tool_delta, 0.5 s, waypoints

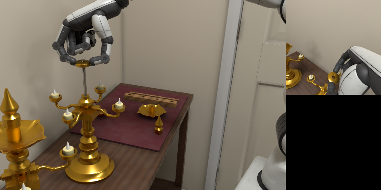R -153 274 774, -3 93 -38, -100 0 8, 19, tips 24 38 154, 24 93 156, 9 64 89, -15 61 79, -31 60 72. Base. Camera 1345, 1 42 91, 100 -2 0

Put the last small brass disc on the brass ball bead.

R476500560500500500484t500511497i501490496m500500500r500500500l500500500 B500500500
